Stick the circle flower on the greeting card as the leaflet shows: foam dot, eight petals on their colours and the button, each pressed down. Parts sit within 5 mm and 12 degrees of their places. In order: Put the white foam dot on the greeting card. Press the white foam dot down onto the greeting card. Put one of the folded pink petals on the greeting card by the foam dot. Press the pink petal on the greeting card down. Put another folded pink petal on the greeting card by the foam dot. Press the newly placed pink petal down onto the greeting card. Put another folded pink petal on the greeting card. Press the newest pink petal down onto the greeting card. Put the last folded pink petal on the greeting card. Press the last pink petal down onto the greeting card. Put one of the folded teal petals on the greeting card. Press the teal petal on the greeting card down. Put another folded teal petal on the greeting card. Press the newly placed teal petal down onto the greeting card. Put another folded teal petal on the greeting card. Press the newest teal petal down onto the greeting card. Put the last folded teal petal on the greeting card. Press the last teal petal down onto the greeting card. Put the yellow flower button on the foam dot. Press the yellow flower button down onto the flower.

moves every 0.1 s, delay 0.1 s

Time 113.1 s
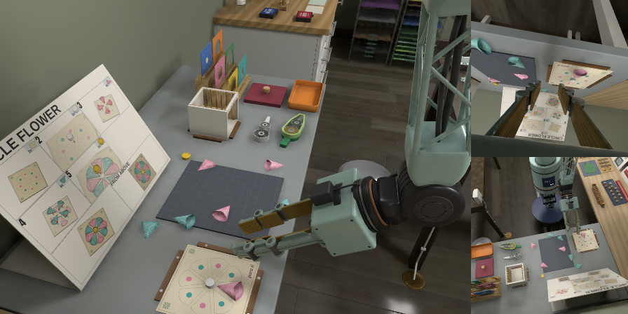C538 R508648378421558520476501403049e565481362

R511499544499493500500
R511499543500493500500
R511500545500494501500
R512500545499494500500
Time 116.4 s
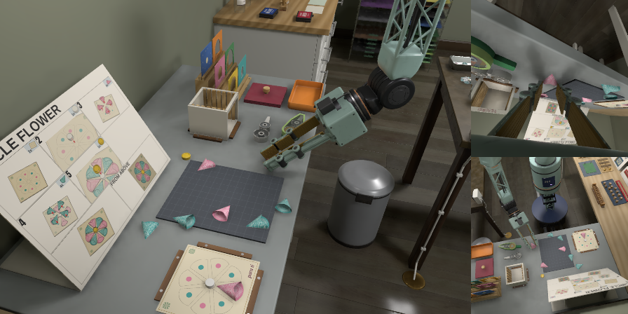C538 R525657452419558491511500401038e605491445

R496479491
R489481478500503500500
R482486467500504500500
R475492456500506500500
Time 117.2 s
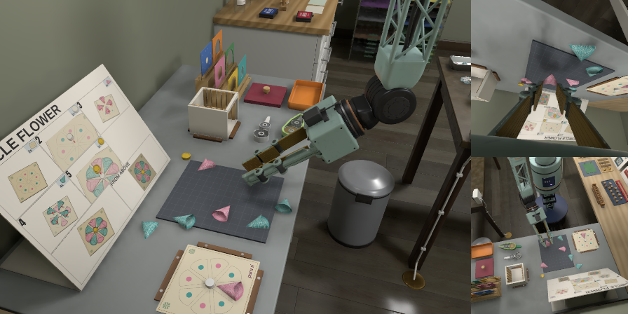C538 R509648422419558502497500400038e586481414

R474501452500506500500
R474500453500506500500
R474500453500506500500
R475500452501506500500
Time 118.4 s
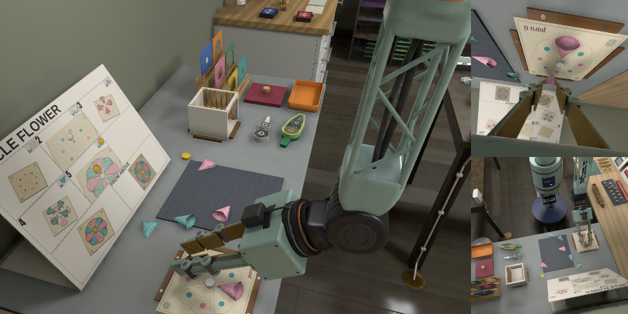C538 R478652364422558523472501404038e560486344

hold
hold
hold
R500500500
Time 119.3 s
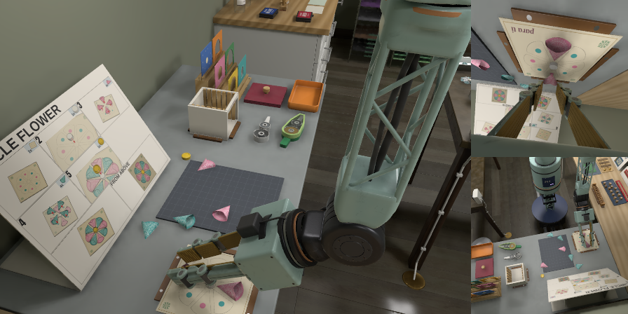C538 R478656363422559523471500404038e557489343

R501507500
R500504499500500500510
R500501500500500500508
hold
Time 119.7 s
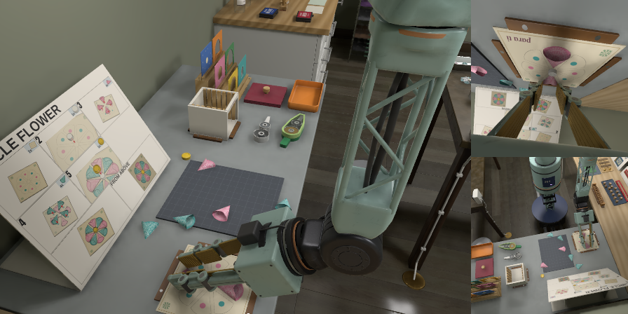C538 R478658363422558523471500404038e556491343

hold
hold
R500496500
R500490500
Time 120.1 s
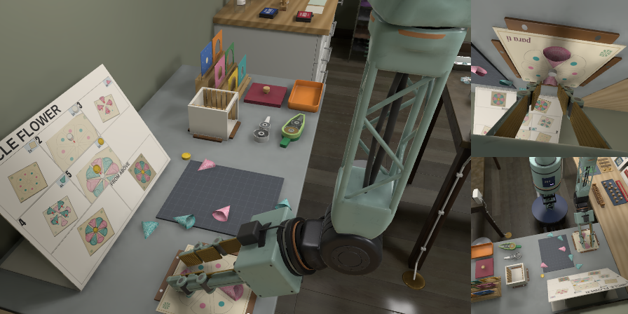C538 R478658363422558523471500404046e556491343

R504489504
R509493509
R511498513
R512501515
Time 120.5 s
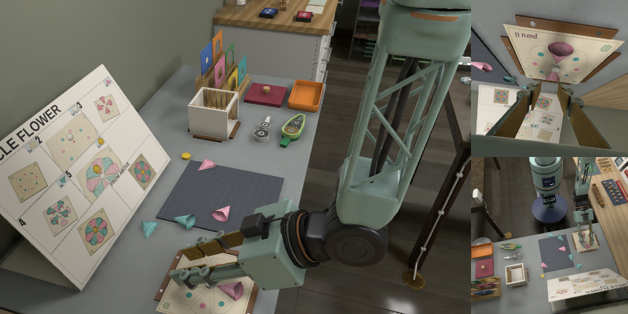C538 R480654366422559523471500404046e558487346

R510504511
R505506505
R500506501
R499504500
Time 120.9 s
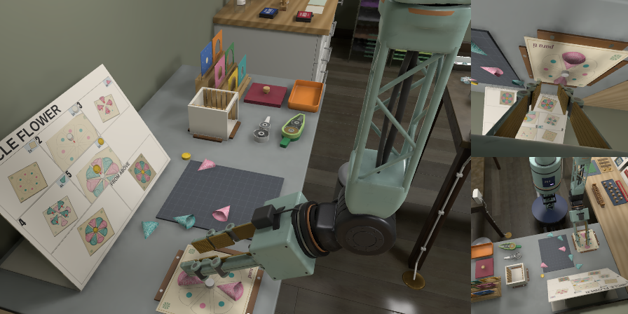C538 R484656369422558523471500404046e557489350

hold
hold
R500498500
R500493500
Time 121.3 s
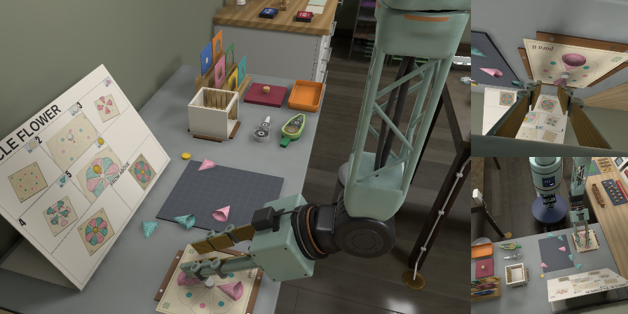C538 R484656369422558523471500404046e557489349

R500486503500499499500
R500482508500498499504
R500484518499494498500
R500488528499489497500
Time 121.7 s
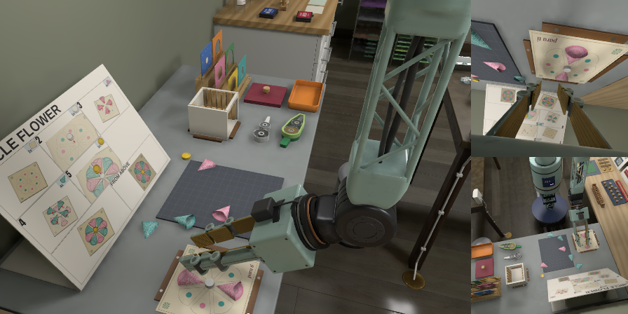C538 R484651372422559522474500404046e563482355

R501493537499487497500
R502496540499485497500
R502498542499484498500
R503499544498484500500
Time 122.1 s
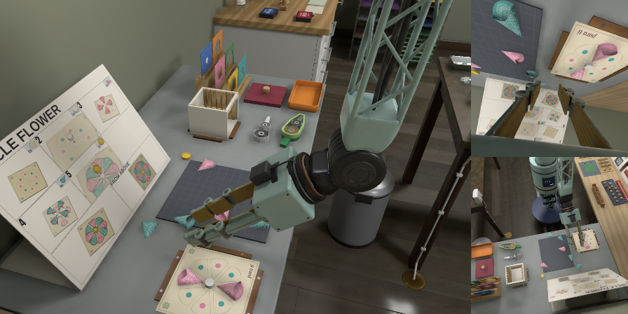C538 R484648387422562507492502400050e571479379

R503500543498483501500
R504501544499483501500
R503501543499484501500
R502500542498484500500
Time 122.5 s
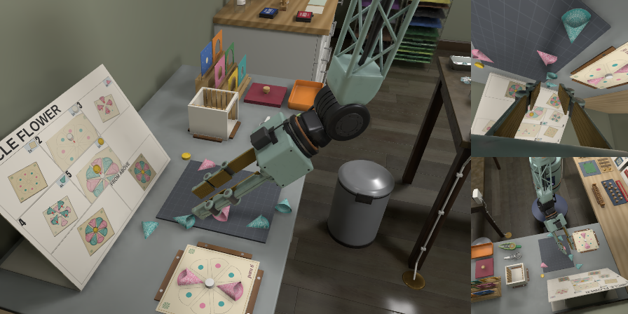C538 R485647406422562489515501401050e579482403

R503500542499485499500
R503501540500485498500
R501501538500486498500
R501500538501487497500
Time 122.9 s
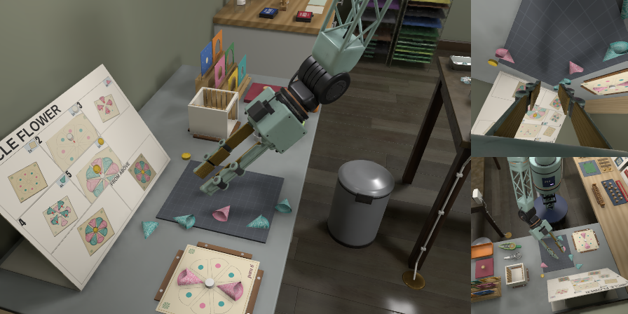C538 R486648423428563472537500407050e585487421

R501499537502487495500
R500499536504487493500
R499500535506487492500
R499501533507488492500
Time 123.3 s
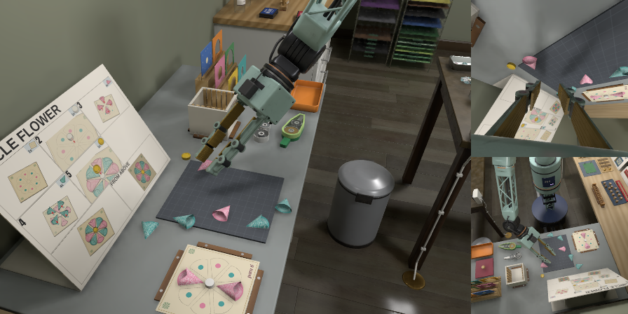C538 R486647440441570461555499416050e588492429

R499501532508489491500
R499500527508490492500
R498500516506494494500
R498501507504498497500
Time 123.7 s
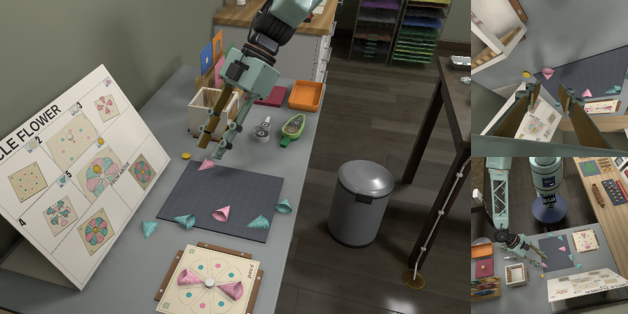C538 R486647453457580459568499427050e586497432

R499500501
R500500499501500500500
hold
hold
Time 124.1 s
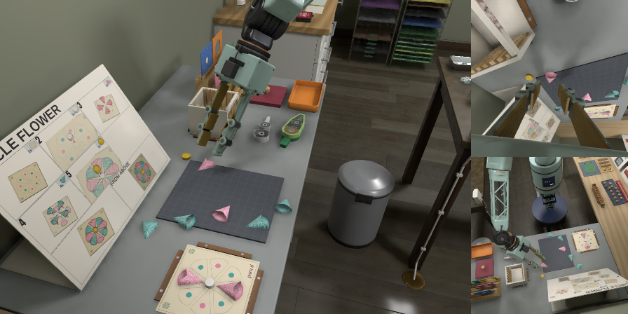C538 R486648454459582460569500428050e585497431

hold
R498508499
R497516498
R497521497
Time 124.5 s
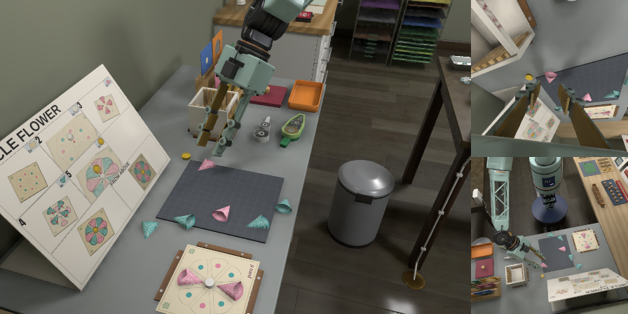C538 R485648453459582461569500428050e585497431

R498519497
R499513499
R500506500500500501483
R500501500
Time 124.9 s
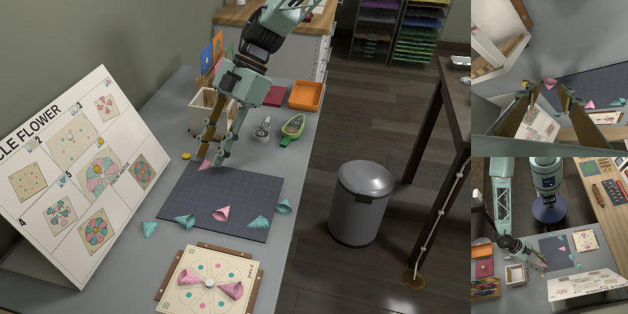C538 R484657453459582460569500428050e582503433

hold
hold
hold
R500497500500500500494
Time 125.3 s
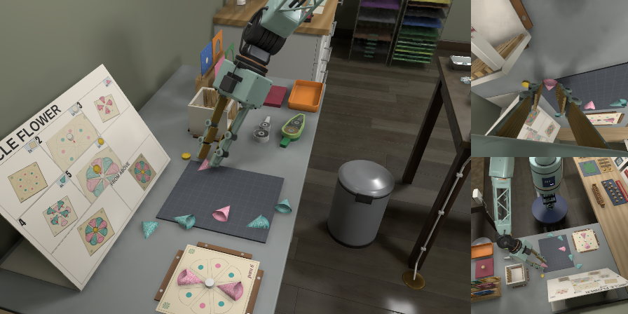C538 R484657453458582460569500428038e582503433

R500493499
R501486496499499500500
R502482490498498502500
R504483476495495504500
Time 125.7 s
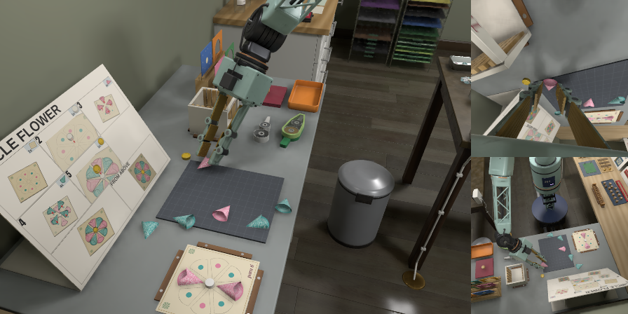C538 R484653451458581460570500428038e584499432

R506488461492492507500
R507494450490490508500
R509497443489488507500
R508499440490487505500
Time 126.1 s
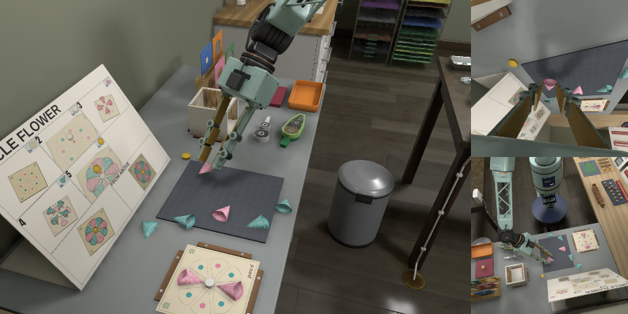C538 R487648434456573448577501436038e583496429

R507500439493486503500
R507500438497486501500
R507501436501487498500
R506502435506487496500
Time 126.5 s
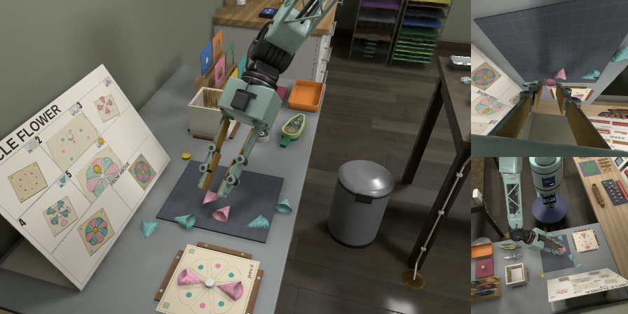C538 R490648407464568436588501452038e577495419

R505504436509487494500
R505506440511488494500
R504508450511490495500
R503507467508493497500
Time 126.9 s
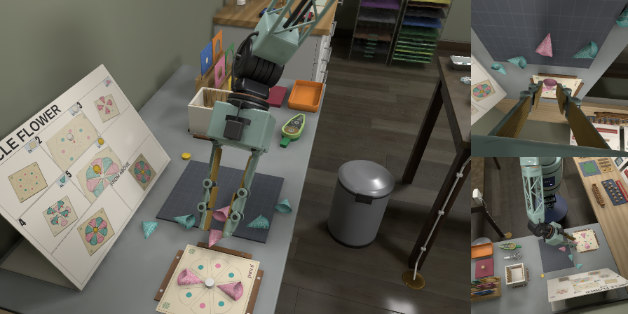C538 R493650381479578441595500468038e571487398

R502505483504496498500
R501503494501499499500
hold
hold
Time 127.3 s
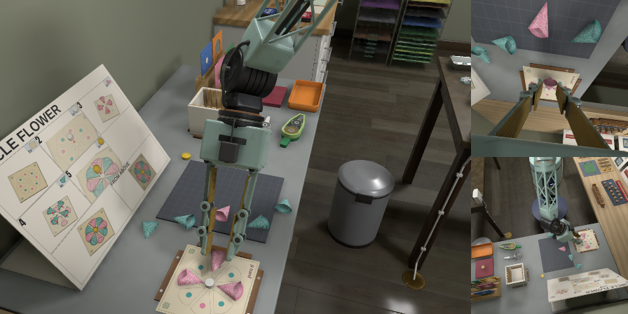C538 R493652374484582445596500472038e570487393

hold
R500506500
R501511500
R500513500
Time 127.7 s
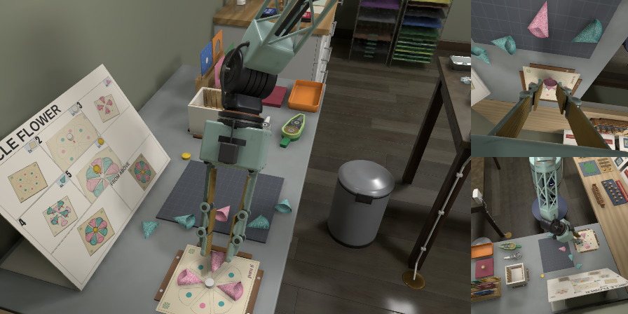C538 R493654374484582445596500472038e568488394

R500510500
R500506500
R500502500500500500510
R500501500500500500508
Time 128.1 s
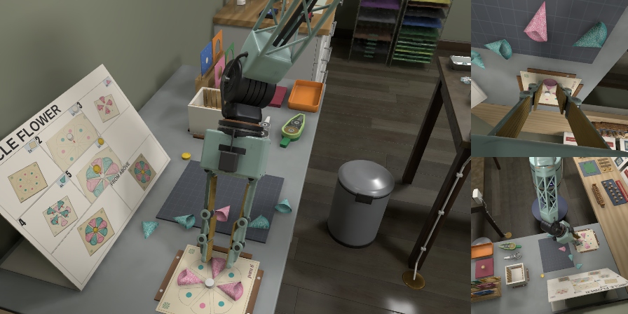C538 R493657374484582445596500472038e567490394

R500501500
hold
R500499500
R500494500
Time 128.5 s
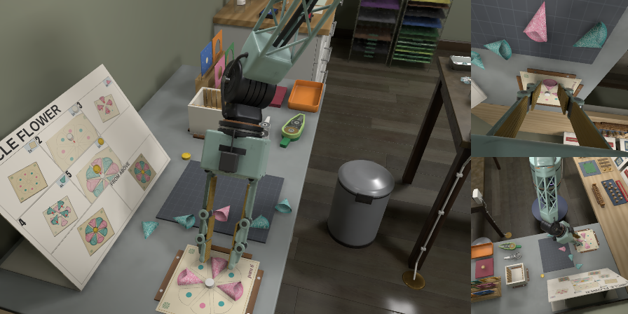C538 R493658374484582445596500472046e567490394

R499489500
R493490500
R486494499
R482499498
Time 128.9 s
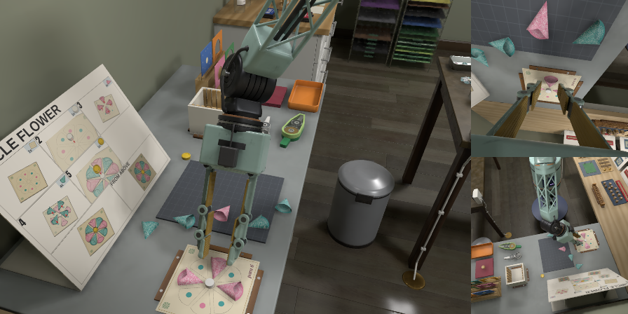C538 R491654374484582445596500472046e568489393

R483502498
R489505499
R496506500
R500505500
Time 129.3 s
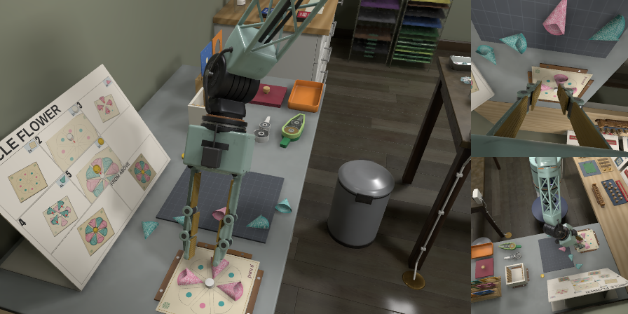C538 R485655373485582445596499472046e565493393

R500504500
hold
hold
R500499500
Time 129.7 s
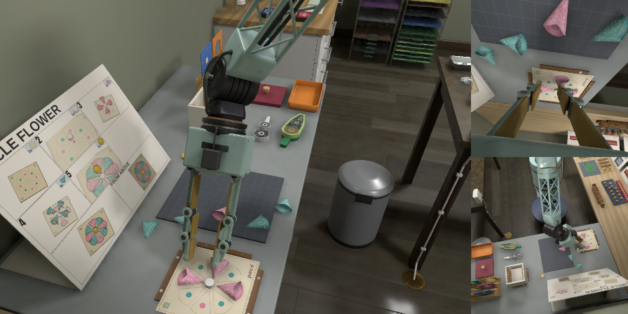C538 R485656373484582444596499472046e565493393

R500494501
R501486504499501501500
R503481510497502502504
R506484523492505503500
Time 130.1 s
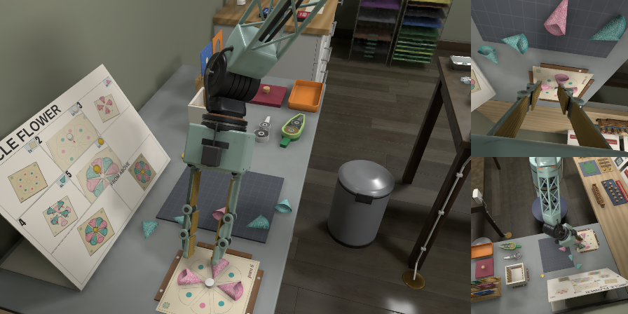C538 R486652374483581444596500471046e568489394

R509489536487508504500
R512495548485510505500
R514498552486511506500
R513501550487511506500
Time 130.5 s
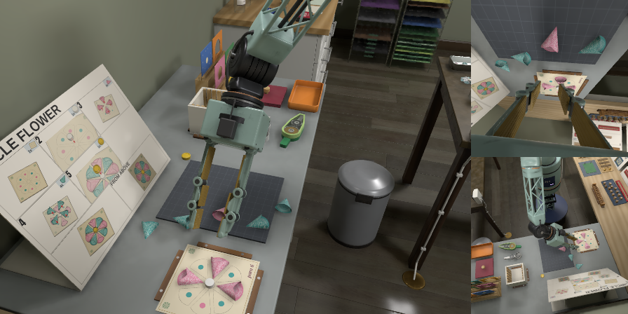C538 R490647391471570435591500459050e575493413

R511501543489510505500
R507502528493507504500
R504502514496503503500
R502501505
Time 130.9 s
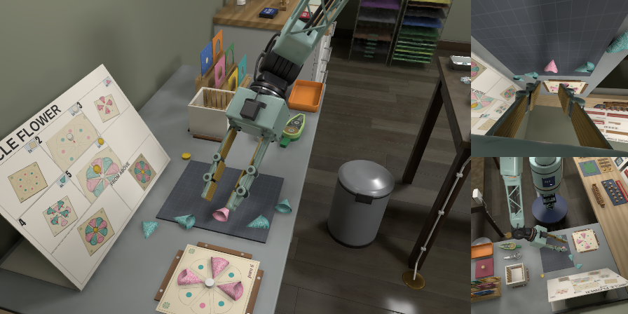C538 R494648406458558431586500448050e580499427

R500501502
hold
hold
R499508498500501499500
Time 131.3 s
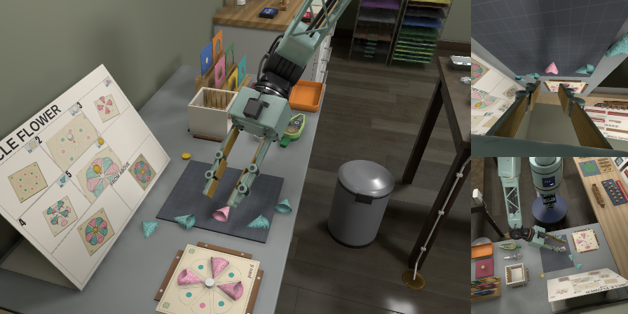C538 R494648407458558430586500448050e580499427

R498517497
R498521497500501500500
R499518498
R500512499
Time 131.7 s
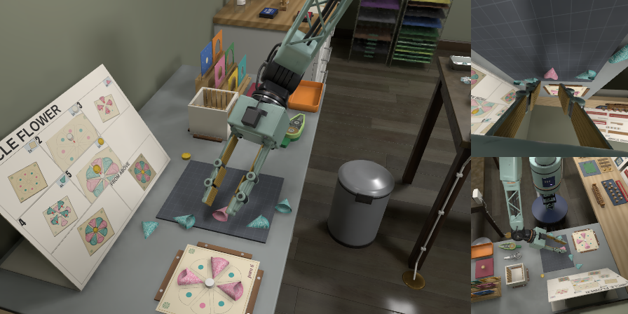C538 R494655406457558430585499447050e577505429

R499507500
R500502500
hold
hold
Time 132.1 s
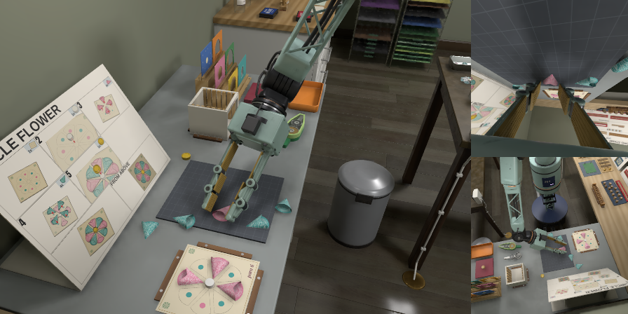C538 R493658406457558431585500447050e576506429

R500499500500500500483
hold
hold
hold
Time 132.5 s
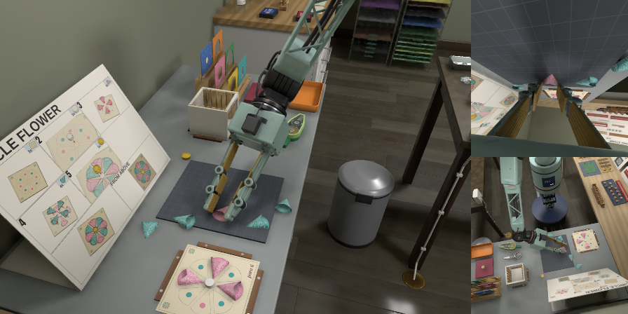C538 R493657406457558431585500447038e576506429

hold
R500497500
R500493499500500500494
R500486496
R499482491501499500500
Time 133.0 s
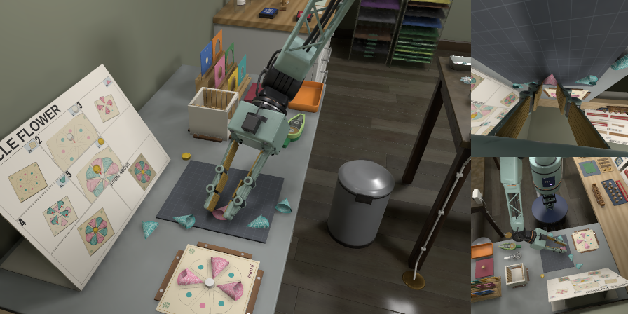C538 R493656406457558431585500447038e577505428

R498483478501496499500
R495488465500494499500
R493493453499493500500
R493497448499493500500
